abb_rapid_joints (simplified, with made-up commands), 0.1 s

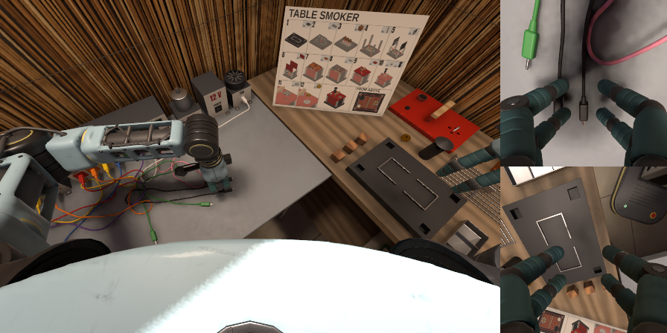R joints 69 122 -57 135 108 -93 -91, 260 -422 213, 0 0 -100, -30 96 0, 40, tips 18 -28 131, 19 28 131, -19 28 131, -19 -29 131. L joints 65 41 -87 126 67 -90 -78, 331 94 26, 0 0 -100, 95 31 0, 29, tips 18 22 131, 19 -23 131, -19 -23 131, -19 23 131. Torso joints 713. Base. Head 0 63. Camera 115 -1 543, 45 0 -89, 0 -100 0
T_ROB_R: MoveAbsJ [68.9,121.9,-56.7,134.6,108.4,-92.7,-90.8], v10, fine, tool0;
T_ROB_R: g_MoveTo 39.8;
T_ROB_R: Set_thumb [18.4,-28.3,130.9];
T_ROB_R: Set_index [18.6,27.7,131.1];
T_ROB_R: Set_middle [-18.6,28.3,131.2];
T_ROB_R: Set_ring [-18.6,-28.6,130.8];
T_ROB_L: MoveAbsJ [64.5,41.3,-86.6,126.3,66.7,-90.2,-77.8], v10, fine, tool0;
T_ROB_L: g_MoveTo 29.2;
T_ROB_L: Set_thumb [18.4,22.4,131.2];
T_ROB_L: Set_index [18.6,-23.0,131.2];
T_ROB_L: Set_middle [-18.6,-22.8,131.3];
T_ROB_L: Set_ring [-18.6,22.9,131.0];
Set_torso [712.9];
Set_base [0.0,0.0,0.0];
Set_head [-0.1,63.1];

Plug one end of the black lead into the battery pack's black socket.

T_ROB_R: g_MoveTo 40.3;
T_ROB_R: Set_index [18.6,28.0,131.1];
T_ROB_R: Set_middle [-18.6,28.4,131.5];
T_ROB_R: Set_ring [-18.6,-29.1,130.6];
T_ROB_L: MoveAbsJ [63.6,41.3,-87.6,125.5,65.1,-89.0,-78.1], v80, fine, tool0;
T_ROB_L: g_MoveTo 20.0;
T_ROB_L: Set_thumb [18.4,17.4,131.2];
T_ROB_L: Set_index [18.6,-18.0,131.2];
T_ROB_L: Set_middle [-18.6,-17.8,131.3];
T_ROB_L: Set_ring [-18.6,17.9,131.0];
